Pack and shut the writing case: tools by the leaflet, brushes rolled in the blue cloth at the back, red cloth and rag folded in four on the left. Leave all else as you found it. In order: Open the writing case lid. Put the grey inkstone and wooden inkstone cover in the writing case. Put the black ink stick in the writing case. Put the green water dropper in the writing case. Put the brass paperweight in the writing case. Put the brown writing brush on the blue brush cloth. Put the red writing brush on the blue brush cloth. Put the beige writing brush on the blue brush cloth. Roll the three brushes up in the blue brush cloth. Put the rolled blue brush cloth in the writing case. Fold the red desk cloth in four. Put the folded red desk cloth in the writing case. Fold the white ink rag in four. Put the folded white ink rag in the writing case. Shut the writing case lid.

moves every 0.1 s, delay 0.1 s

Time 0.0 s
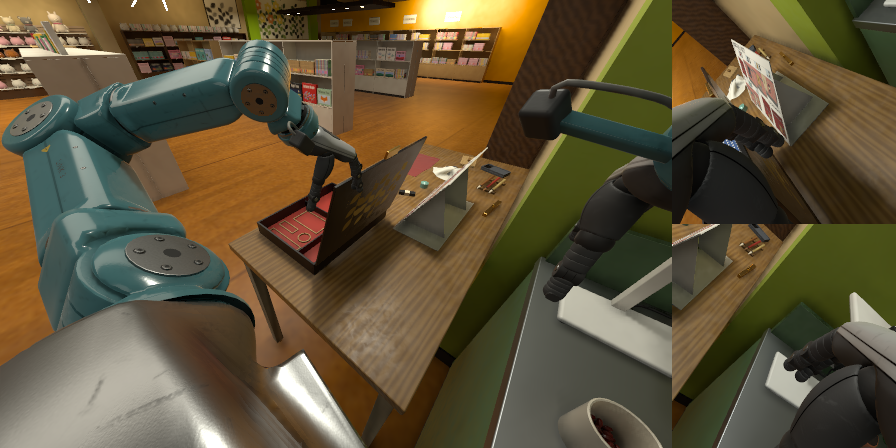C539 R563541292500600500578500562096t515488623i521606624m504606625e590498219 L500555346500600500422500438096t515512623i521394624m504394625e409524330 E551539

hold
E510498
E536492
E569485
E596478
E607476
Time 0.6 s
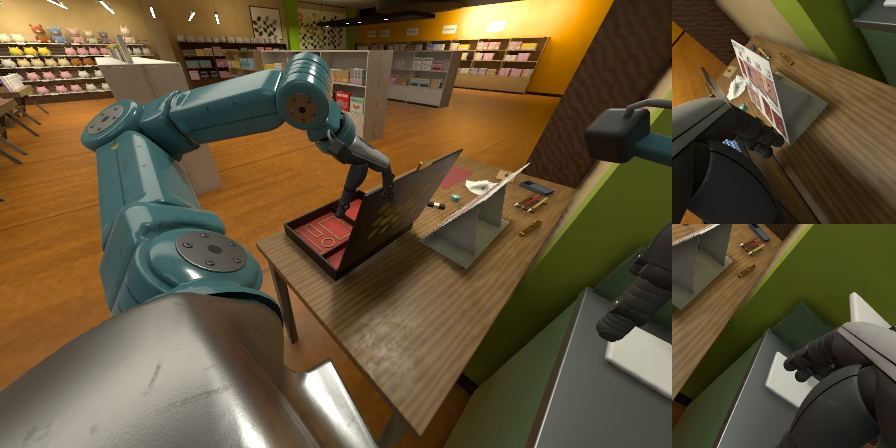C537 R573542279500600500588500548096t515488623i521606624m504606625e587499203 L521556344500600500412500453096t515512623i521394624m504394625e429525344 E562537

E598478
E570484
hold
hold
hold
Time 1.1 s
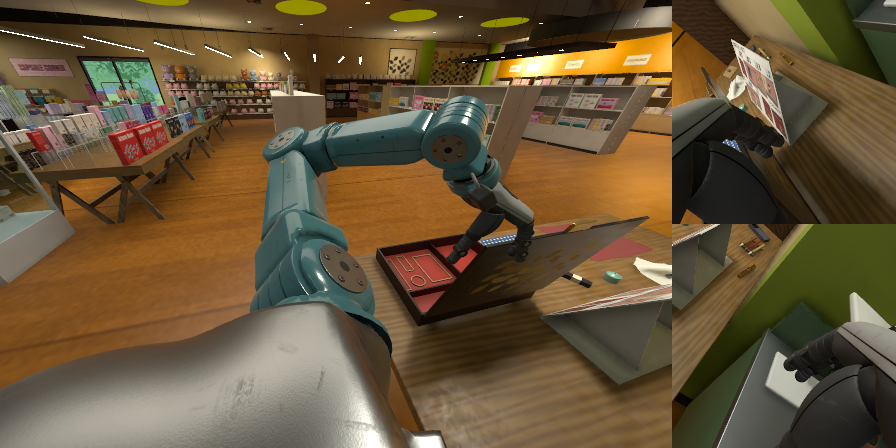C532 R586544244500600500600500508096t515488623i521606624m504606625e569501169 L565558325500600500400500492096t515512623i521394624m504394625e481527362 E585532

hold
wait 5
B500501500
hold
B499502500
hold
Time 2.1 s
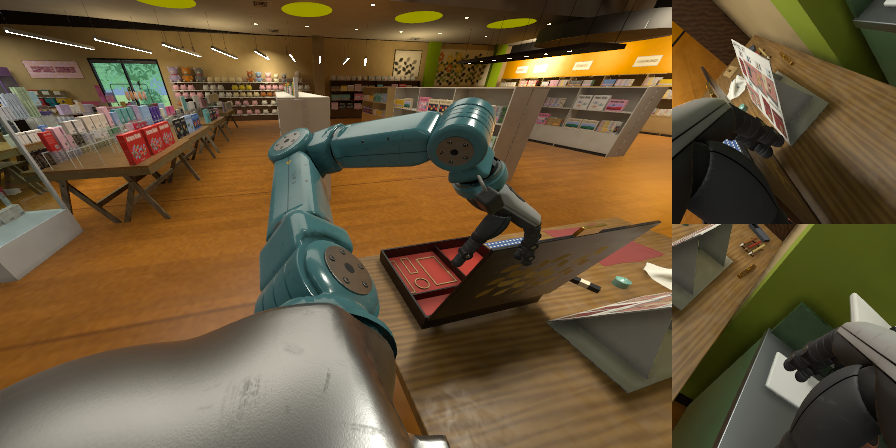C532 R586544243500600500600500507096t515488623i521606624m504606625e568501168 L566558324500600500400500493096t515512623i521394624m504394625e482527362 E586531

B499502500
B499503500
B499504500
B499503500
B498503500
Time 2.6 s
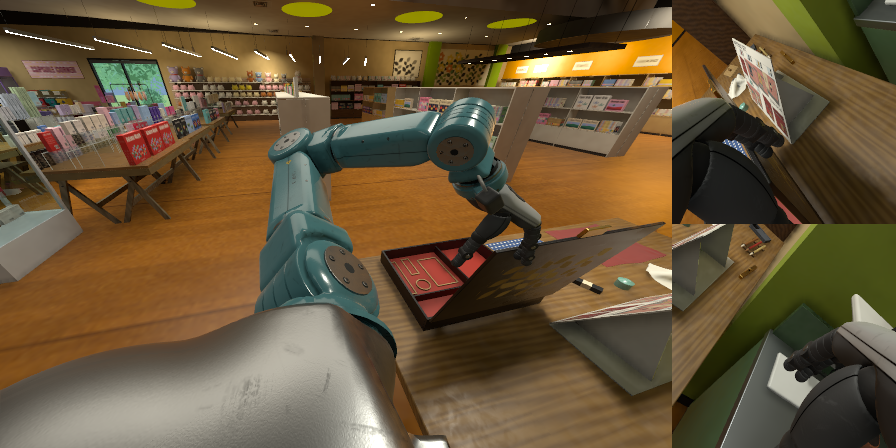C532 R586544243500600500600500507096t515488623i521606624m504606625e568501168 L566558324500600500400500493096t515512623i521394624m504394625e482527361 E586531

B498504500
B498504500
B499504500
B499505500
B498505500
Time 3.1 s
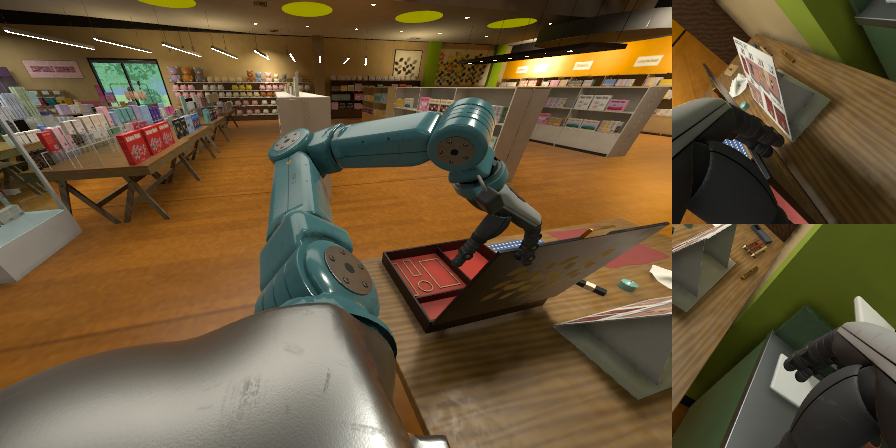C532 R586544243500600500600500507096t515488623i521606624m504606625e568501168 L566558324500600500400500493096t515512623i521394624m505393625e482527361 E586531

B498505500
Lm499501500 B498505500
B498505500
B498505500
B498505500
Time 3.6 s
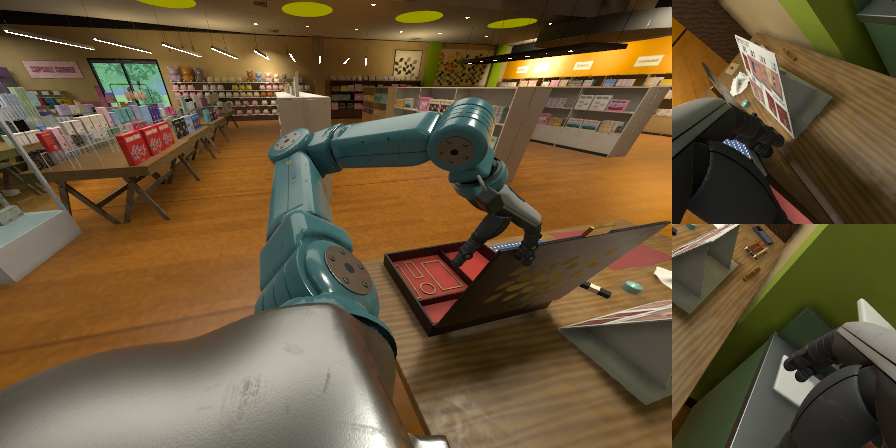C532 R586544243500600500600500507096t515488623i521606624m504606625e568501168 L566558324500600500400500493096t515512623i521394624m504394625e482527362 E586531

B498505500
B498505500
B498505500
B498504500
B498504500
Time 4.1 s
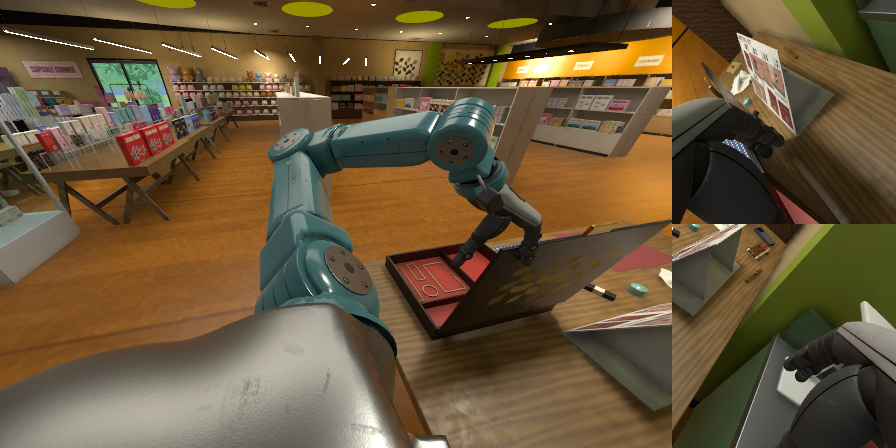C532 R586544243500600500600500507096t515488623i521606624m504606625e568501168 L566558324500600500400500493096t515512623i521394624m504394625e482527362 E586531

B499504500
B499504500
B498504500
B498504500
Lm499500501 B499504500
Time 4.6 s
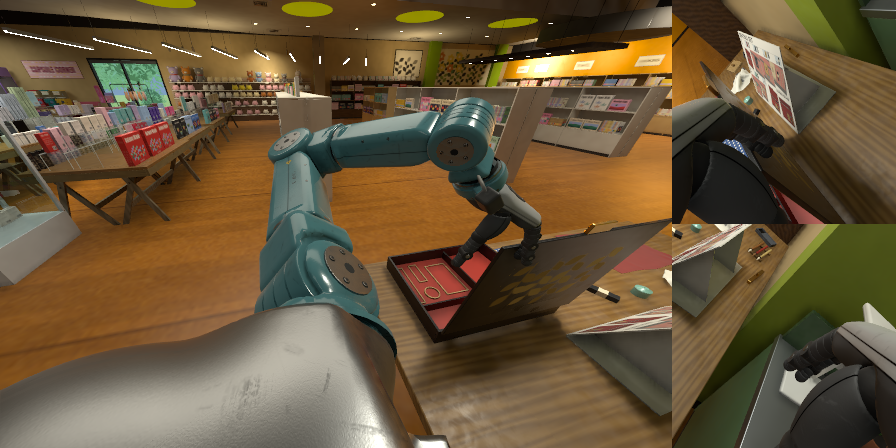C532 R586544243500600500600500507096t515488623i521606624m504606625e568501168 L566558324500600500400500493096t515512623i521394624m504394625e482527362 E586531

B499503500
B499503500
hold
B499502500
hold
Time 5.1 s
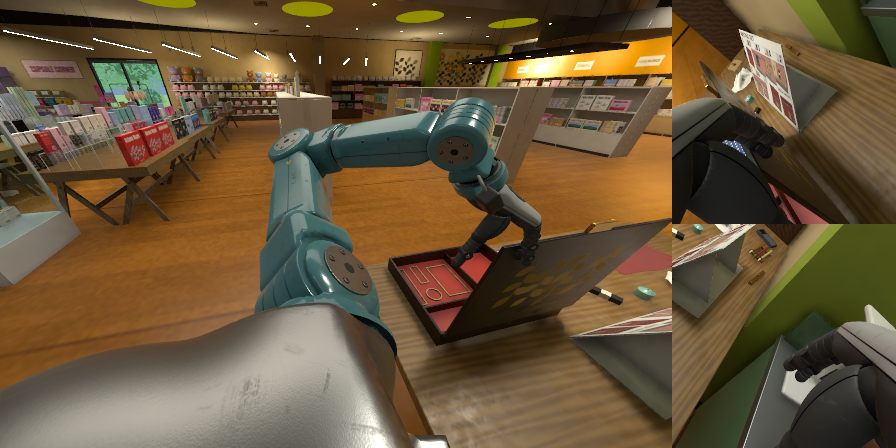C532 R586544243500600500600500507096t515488623i521606624m504606625e568501168 L566558324500600500400500493096t515512623i521394624m504393626e482527362 E586531

Lm500501499 B499502500
hold
hold
hold
B500501500
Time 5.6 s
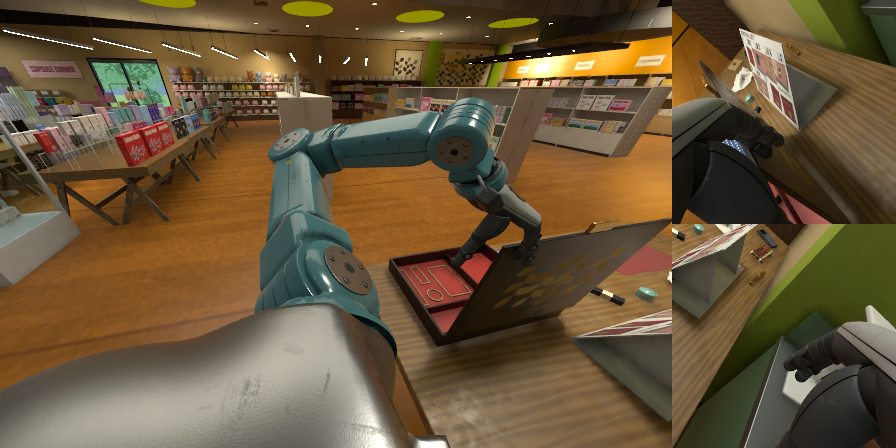C532 R586544243500600500600500507096t515488623i521606624m504606625e568501168 L566558324500600500400500493096t515512623i521394624m504394625e482527362 E586531

B499502500
B498504500
Lm500499500 B498506500
B498507500
B497507500
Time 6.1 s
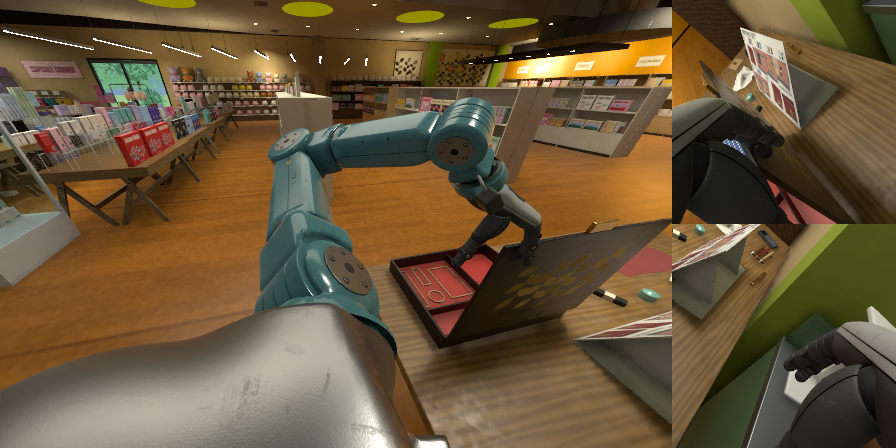C532 R586544243500600500600500507096t515488623i521606624m504606625e568501168 L566558324500600500400500493096t515512623i521394624m504394625e482527362 E586531

B497508500
Lm500500501 B497509500
B496510500
B496510500
Lm500501500 B496509500
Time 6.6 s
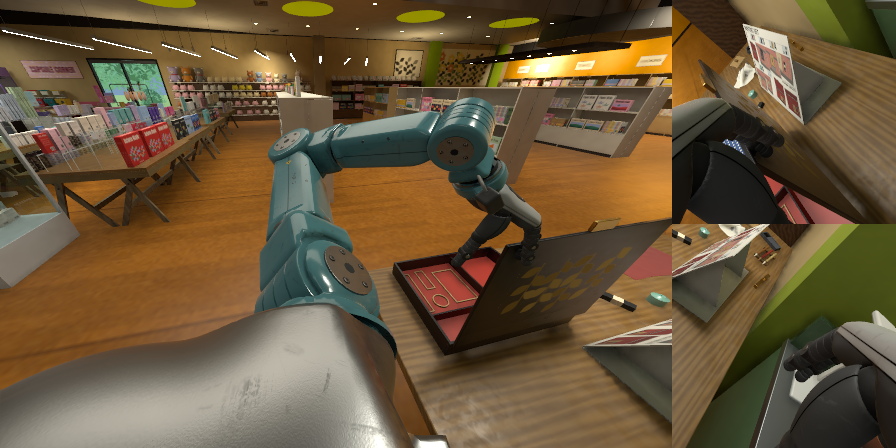C532 R586544243500600500600500507096t515488623i521606624m504606625e568501168 L566558324500600500400500493096t515512623i521394624m504393626e482527361 E586531

B497508500
B497508500
Lm500501500 B497507500
B498506500
B498505500
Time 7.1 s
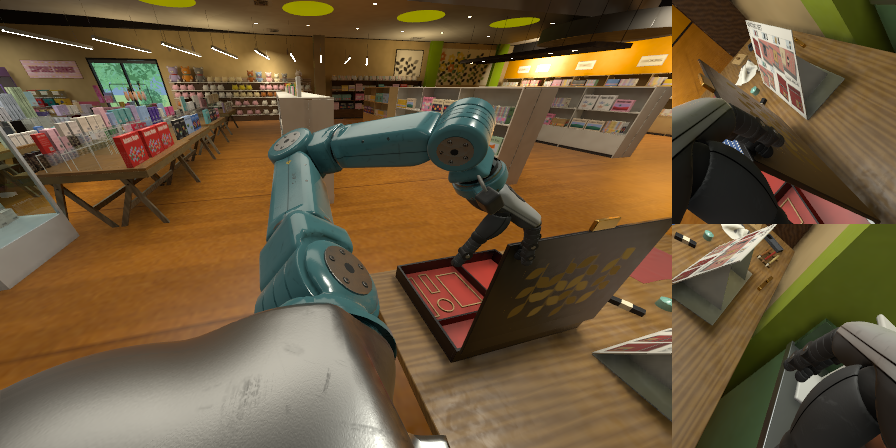C532 R586544243500600500600500507096t515488623i521606624m504606625e568501168 L566558324500600500400500493096t515512623i521394624m504394626e482527361 E586531

B499504500
hold
hold
B499501500
B498503500
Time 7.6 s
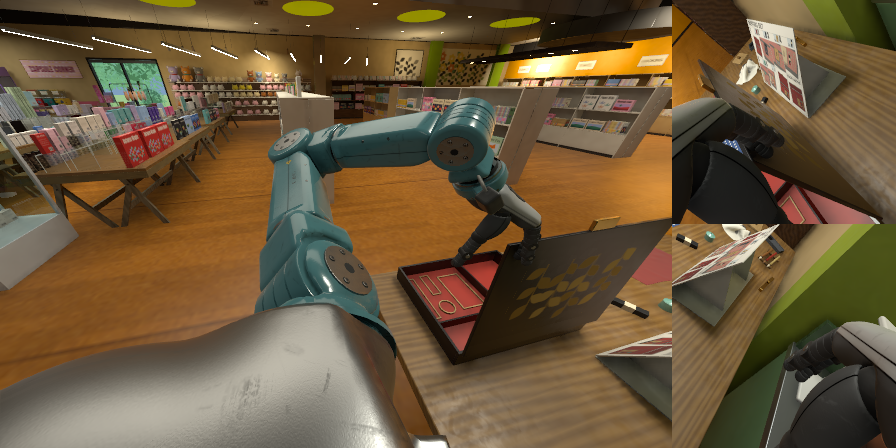C532 R586544243500600500600500507096t515488623i521606624m504606625e568501168 L566558324500600500400500493096t515512623i521394624m504394626e482527362 E586531

Lm500499500 B498504500
B498505500
B498507500
B497508500
B497509500
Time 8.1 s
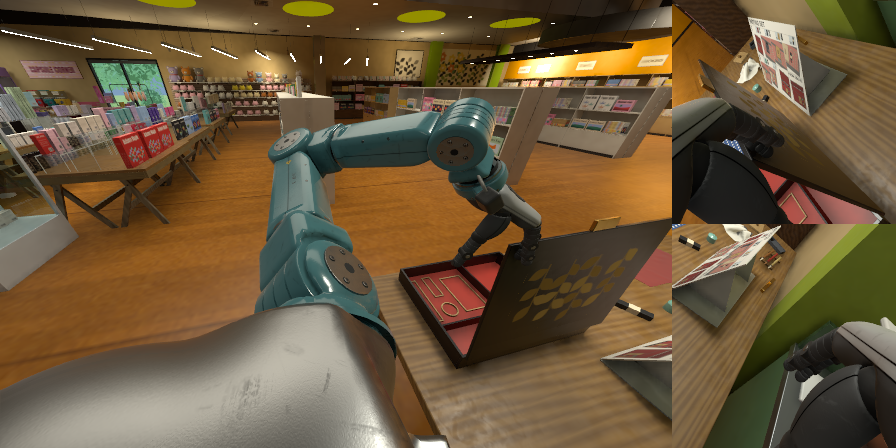C532 R586544243500600500600500507096t515488623i521606624m504606625e568501168 L566558324500600500400500493096t515512623i521394624m505393626e482527362 E586531

B496509500
B496509500
B496509500
B497509500
B497509500
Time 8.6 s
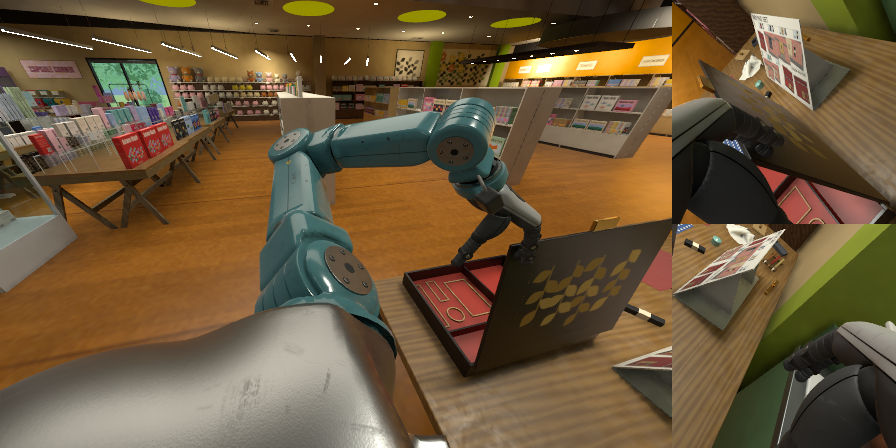C532 R586544243500600500600500507096t515488623i521606624m504606625e568501168 L566558324500600500400500493096t515512623i521394624m505393626e482527361 E586531

B497508500
B497507500
B498506500
B498505500
B499503500
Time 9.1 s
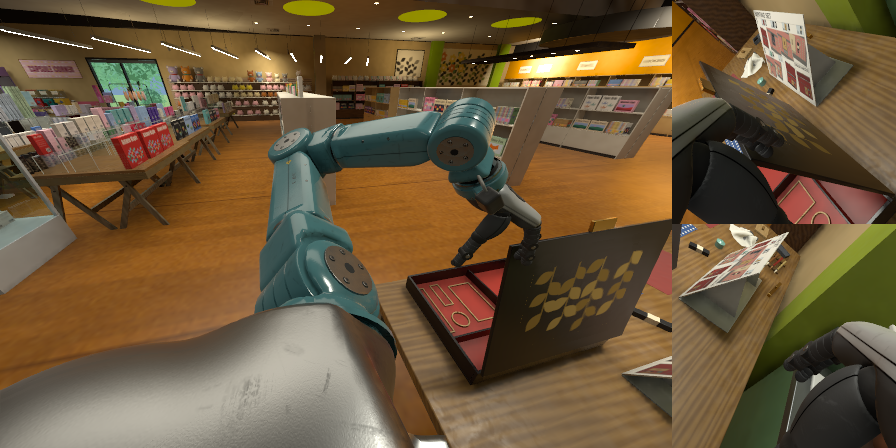C532 R586544243500600500600500507096t515488623i521606624m504606625e568501168 L566558324500600500400500493096t515512623i521394624m505393626e482527361 E586531

hold
B500501500
hold
hold
B499501500
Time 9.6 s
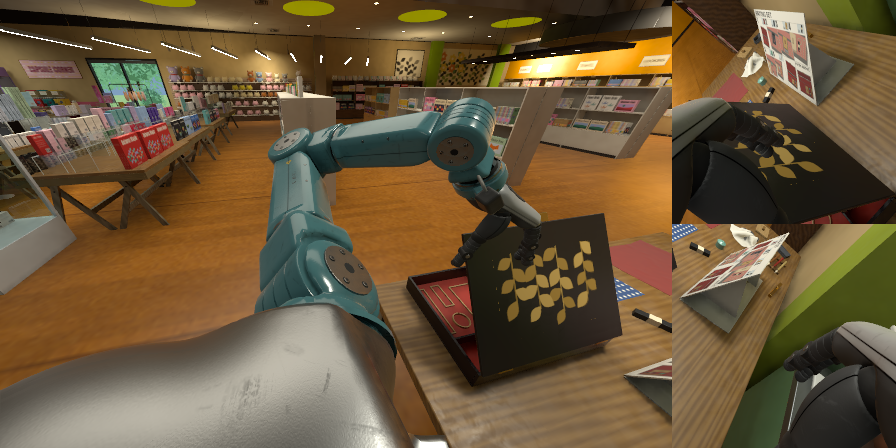C532 R586544243500600500600500507096t515488623i521606624m504606625e568501168 L566558324500600500400500493096t515512623i521394624m505393626e482527362 E586531

B499502500
B499502500
B499502500
B499503500
B499503500
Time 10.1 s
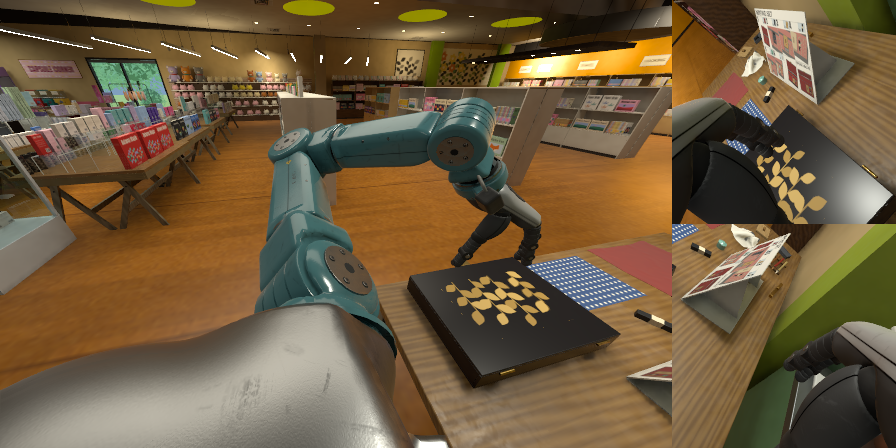C532 R586544243500600500600500507096t515488623i521606624m504606625e568501168 L566558324500600500400500493096t515512623i521394624m505393626e482527362 E586531

B499503500
B498504500
B498504500
B498504500
B499504500
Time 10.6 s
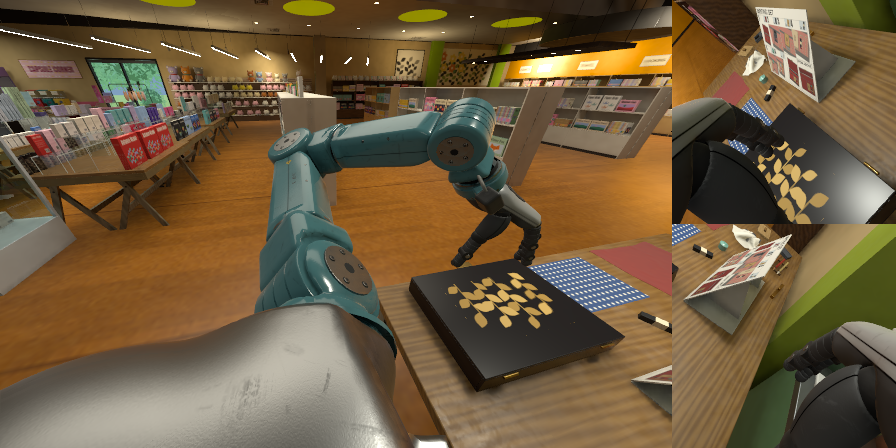C532 R586544243500600500600500507096t515488623i521606624m504606625e568501168 L566558324500600500400500493096t515512623i521394624m505393626e482527362 E586531

B498505500
B498505500
B498505500
B498505500
B498505500
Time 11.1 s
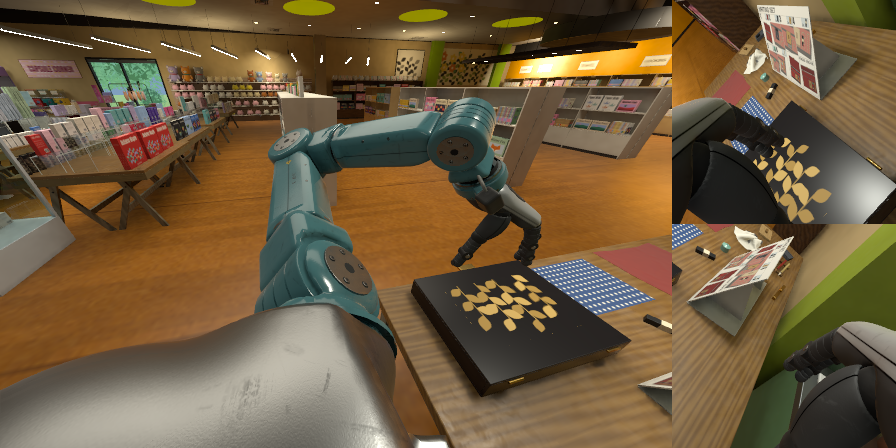C532 R586544243500600500600500507096t515488623i521606624m504606625e568501168 L566558324500600500400500493096t515512623i521394624m505393626e482527361 E586531

B498505500
B498505500
B498505500
B499505500
B499505500
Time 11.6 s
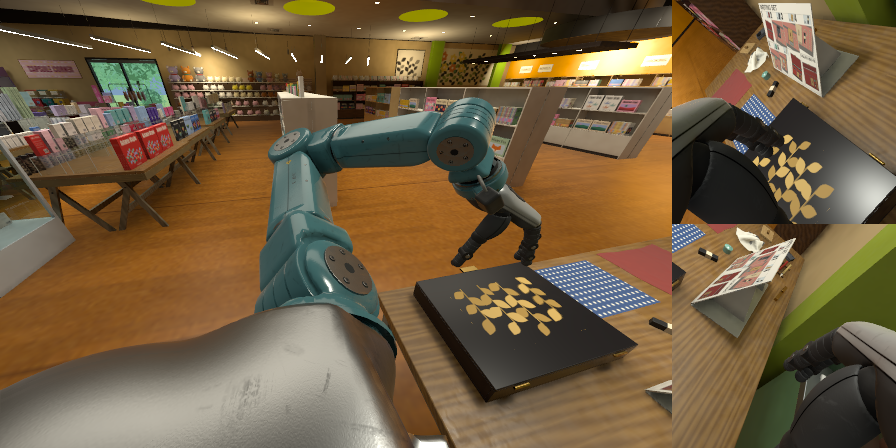C532 R586544243500600500600500507096t515488623i521606624m504606625e568501168 L566558324500600500400500493096t515512623i521394624m505393626e482527361 E586531

B498504500
B498504500
B498504500
B499504500
B499503500
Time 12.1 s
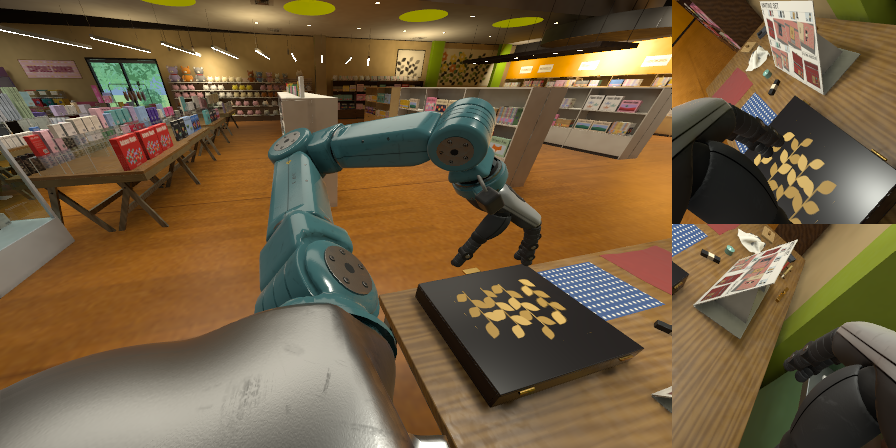C532 R586544243500600500600500507096t515488623i521606624m504606625e568501168 L566558324500600500400500493096t515512623i521394624m505393626e482527362 E586531

B499503500
B499503500
B499503500
hold
B499502500
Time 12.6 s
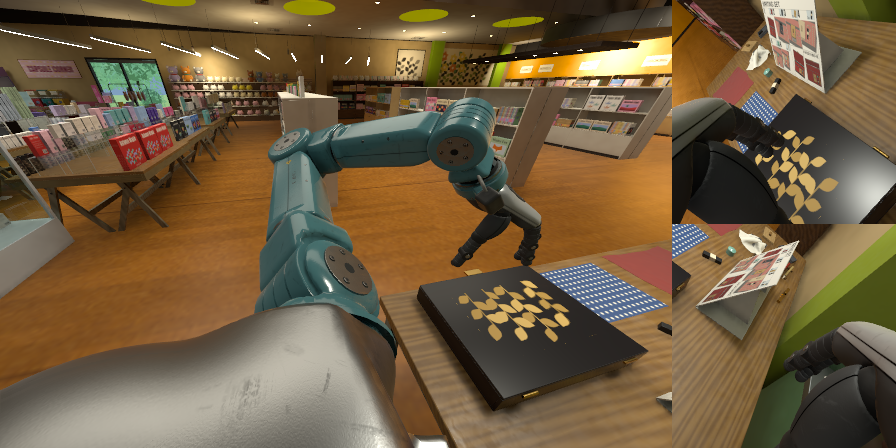C532 R586544243500600500600500507096t515488623i521606624m504606625e568501168 L566558324500600500400500493096t515512623i521394624m505393626e482527362 E586531

hold
hold
hold
B499502500
B497506500
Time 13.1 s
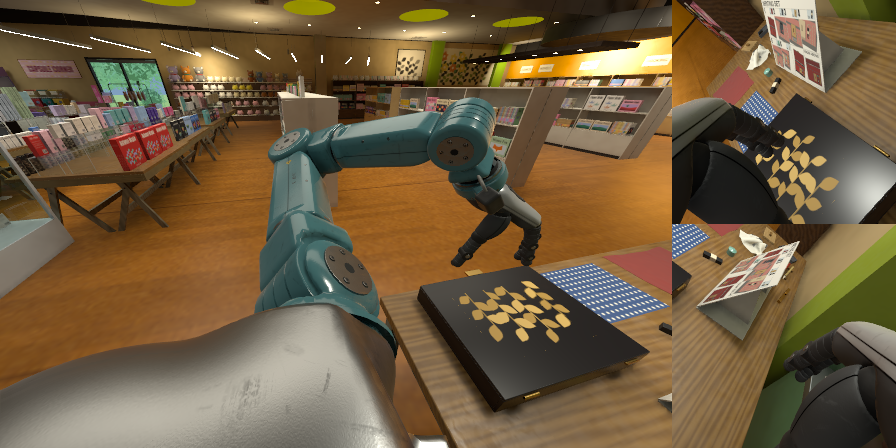C532 R586544243500600500600500507096t515488623i521606624m504606625e568501168 L566558324500600500400500493096t515512623i521394624m505393626e482527362 E586531

B495512500
B493520500
B490527499
B487533499
B485538500
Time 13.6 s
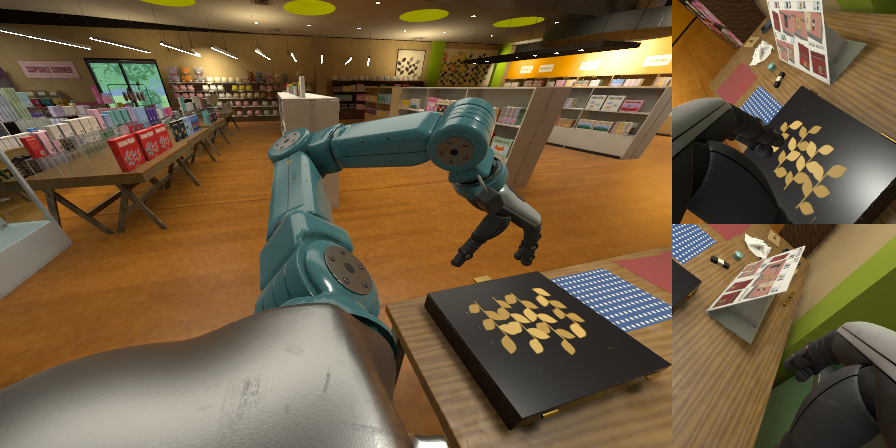C532 R586544243500600500600500507096t515488623i521606624m504606625e569501167 L566558324500600500400500493096t515512623i521394624m505393626e482527360 E586531

B483544500
B481549500
B479554500
B478557500
B477560500
